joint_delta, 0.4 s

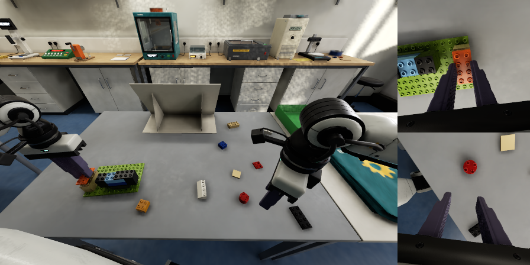R joints 89 38 -82 121 -88 96 16, 361 -121 116, 1 0 -100, 93 -37 1, 45. L joints 119 107 -115 120 -95 97 36, 285 487 78, 0 0 -100, -37 93 0, 25. Torso joints 300. Base. Head 16 41. Camera 151 23 497, 72 21 -66, 27 -96 0

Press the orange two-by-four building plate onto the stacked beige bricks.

L488501488499491477498475 B500500500 E500500
